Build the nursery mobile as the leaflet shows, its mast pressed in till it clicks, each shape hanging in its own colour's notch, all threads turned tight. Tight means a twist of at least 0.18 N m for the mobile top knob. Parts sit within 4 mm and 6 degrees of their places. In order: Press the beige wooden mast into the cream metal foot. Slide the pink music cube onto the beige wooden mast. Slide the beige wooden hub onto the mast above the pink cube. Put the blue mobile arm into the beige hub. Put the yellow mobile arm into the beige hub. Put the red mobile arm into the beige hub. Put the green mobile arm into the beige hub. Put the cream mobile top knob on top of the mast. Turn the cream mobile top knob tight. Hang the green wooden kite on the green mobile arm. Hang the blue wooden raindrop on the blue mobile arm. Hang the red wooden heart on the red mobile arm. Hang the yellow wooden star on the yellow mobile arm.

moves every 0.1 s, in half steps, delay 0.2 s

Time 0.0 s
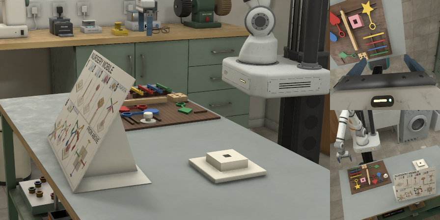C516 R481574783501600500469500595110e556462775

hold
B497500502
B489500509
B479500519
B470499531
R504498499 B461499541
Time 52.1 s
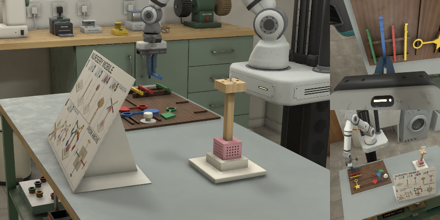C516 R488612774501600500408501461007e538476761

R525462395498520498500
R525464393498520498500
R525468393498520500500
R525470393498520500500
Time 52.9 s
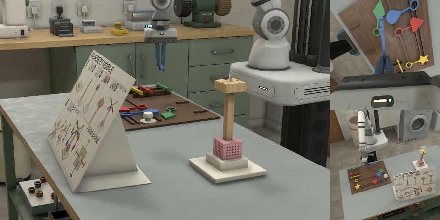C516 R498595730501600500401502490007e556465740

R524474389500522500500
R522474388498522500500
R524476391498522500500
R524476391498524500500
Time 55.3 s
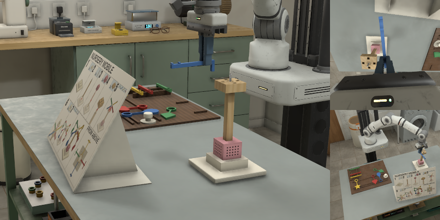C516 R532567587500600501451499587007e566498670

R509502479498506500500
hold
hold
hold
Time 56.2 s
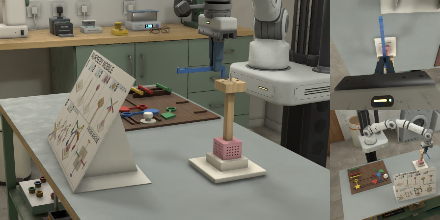C516 R535568578501600501459500591007e566505665

R500510502
R500510502
R500508500
R502508500
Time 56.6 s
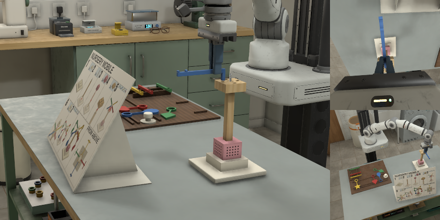C516 R535571578501600501459499591007e566505665

R502510500
R500510500
R500510500
R500510500
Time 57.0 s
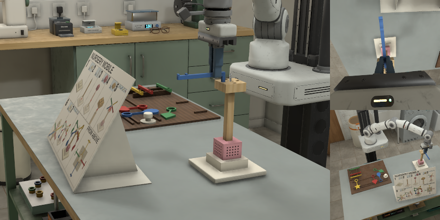C516 R536572578501600501459499591007e566505665

R500510500
R500508500
R500508500
R500506500
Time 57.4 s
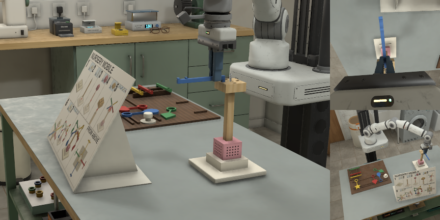C516 R535575578501600501459499591007e566506665

hold
hold
R500500500500500500517
hold
hold
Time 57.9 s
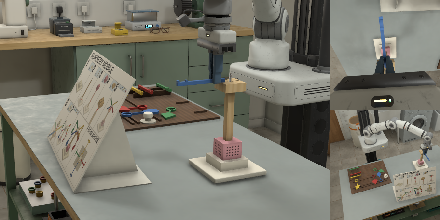C516 R535576578501600501459499591007e566506665

hold
hold
hold
hold
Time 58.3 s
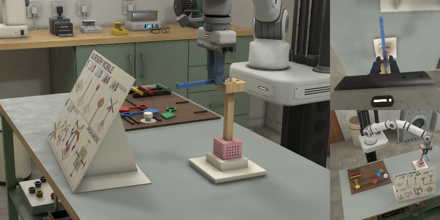C516 R535576578501600501459499591024e566506665

hold
R500482500
R499464504
R494446517500498500500
R488438536500496500500
R475450566500492500500
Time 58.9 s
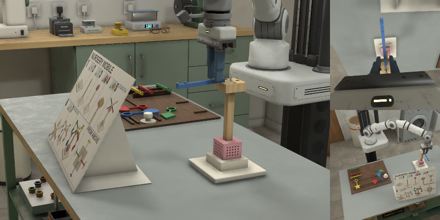C516 R535571579501600501459499591024e566503666

R465472593500490500500
R461492604500490500500
R460502606500490500500
R461512604500490500500
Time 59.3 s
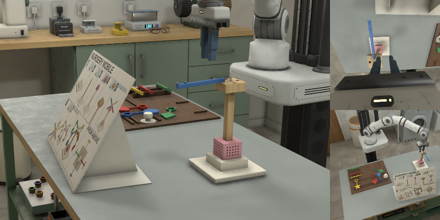C516 R529562594501600500453500588024e565487681

R460516606500488500500
R463520604502488500500
R463522604502488500500
R463526603502486500500
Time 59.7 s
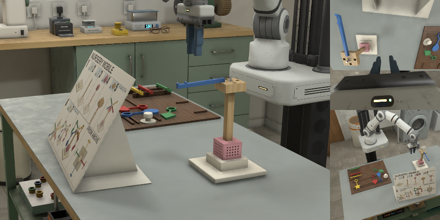C516 R521565617501600500446501584024e565476695

R463528603500484500500
R463530603500484500500
R463532603502484500500
R464534601502482500500
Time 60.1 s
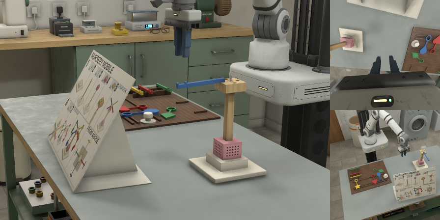C516 R515570636501600500438501579024e564472704

R464536601500480500500
R464536601500480502500
R466536601502478502500
R466536601502478500500
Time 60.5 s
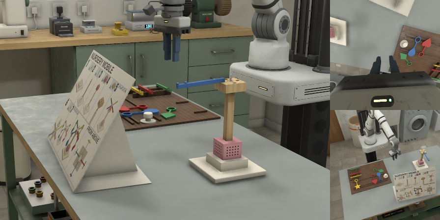C516 R506579661502600500427501568024e561468716

R464538601502476500500
R464540601500474500500
R466540599500474500500
R466540599502472502500
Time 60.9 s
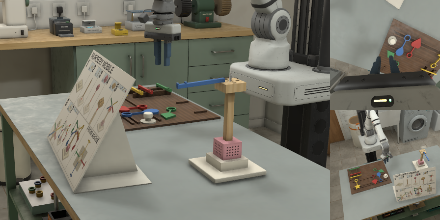C516 R499586680501600500418501557024e558468721

R464540599502470502500
R466540601502470500500
R464540601500468500500
R466538599500468500500
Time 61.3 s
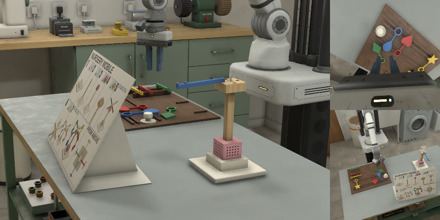C516 R491596704501600500407501536024e549470729

R466538599502466502500
R466538601502466502500
R464540601502464502500
R464538601502464500500
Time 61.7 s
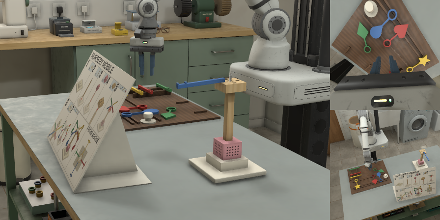C516 R484604725501600499401501512024e541474738

R464536601502462500500
R465534603500462502500
R465534603500462502500
R464532599502464502500
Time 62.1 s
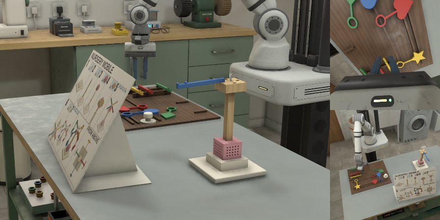C516 R478611744501600499401501488024e533478746

R468528591502466500500
R477520569502472500500
R484512546502482500500
R491504521
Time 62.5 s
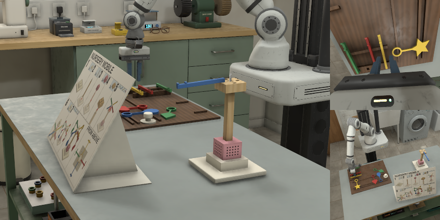C516 R470619768501600499408500460024e525487759

hold
hold
hold
hold
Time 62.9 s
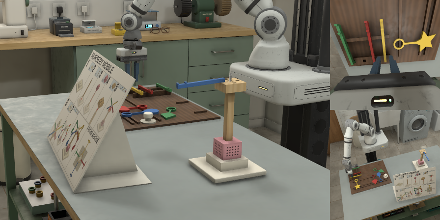C516 R468620772501600499411501455024e525488761

R500516500
R500530500500498500500
R500538500
R500534500500500500500
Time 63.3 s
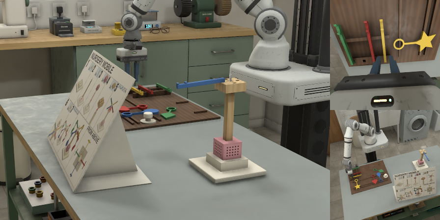C516 R468621772501600500411500455024e524488761

R502522500
hold
R500500500
R500498500500500500476
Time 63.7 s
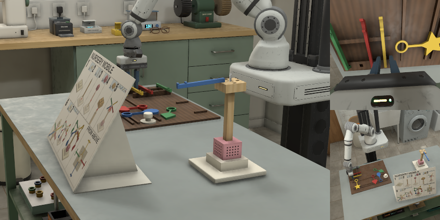C516 R468628772501600500411501455024e520493762

hold
hold
hold
hold
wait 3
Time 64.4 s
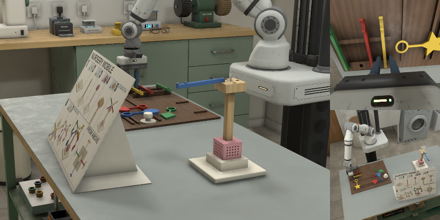C516 R468628772501600500411501455017e520493762

hold
hold
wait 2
R500484500
R500464498
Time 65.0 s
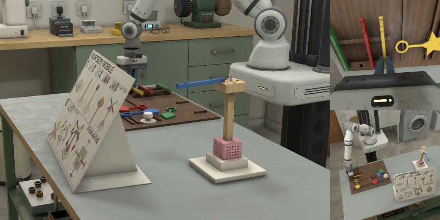C516 R468628772501600500411501455007e520493762

R506438489500496500500
R511422476500492500500
R523426450500488500500
R535438424500484498500
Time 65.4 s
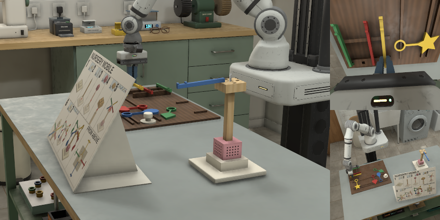C516 R469621771501600500411501454007e524488760

R542450409500482498500
R545458405498480500500
R547464406498480500500
R546466404498482500500
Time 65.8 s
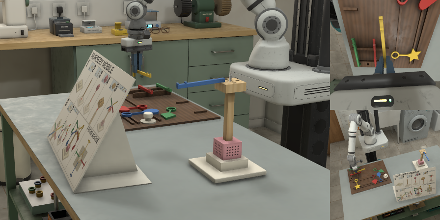C516 R475607756501600500417501444007e535477751

R546470402498482500500
R546470402498482500500
R546472402498480498500
R546472402500480498500
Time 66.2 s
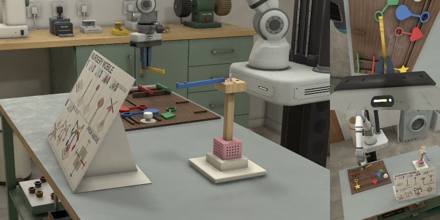C516 R486599733501600500427501432007e548469739

R546474402500480500500
R548472402498480500500
R548472402498478498500
R546474402498478498500
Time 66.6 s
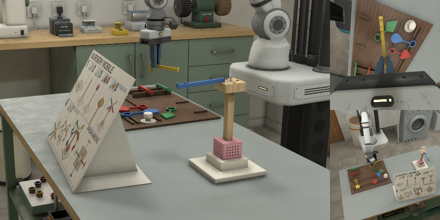C516 R495594715501600501437501423007e555466733

R547476400498478500500
R547474400498478500500
R546474402498478500500
R546474402498478498500
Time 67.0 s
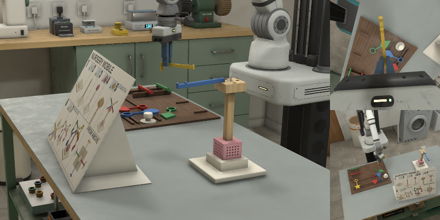C516 R506587691501600501452501412007e564464725

R547474400498478498500
R547474400498476500500
R546476402498476500500
R548476402498476498500
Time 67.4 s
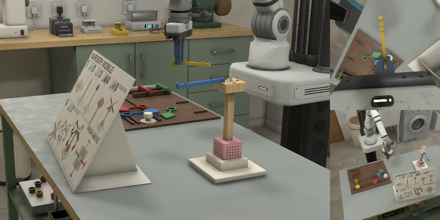C516 R516582670502600501467501406007e568465719

R547476400500476498500
R547476400500474500500
R548476402498474500500
R548476404498474500500
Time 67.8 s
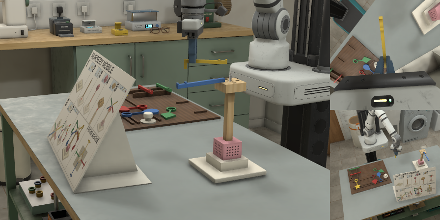C516 R526576648502600501485502401007e571467710

R548476402498474500500
R546478402500474498500
R546478402500474498500
R548480402498472500500
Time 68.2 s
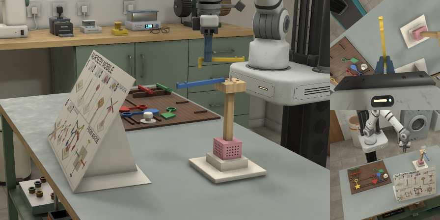C516 R536571627502600501504501400007e573471699

R549484400498472500500
R548488402500472500500
R546494404500474500500
R544498411498476500500
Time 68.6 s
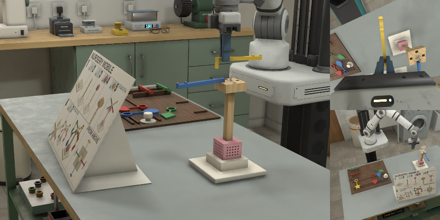C516 R545568608502600502522501403007e574477690

R533502434498482500500
R522504458498488500500
R509502479
hold
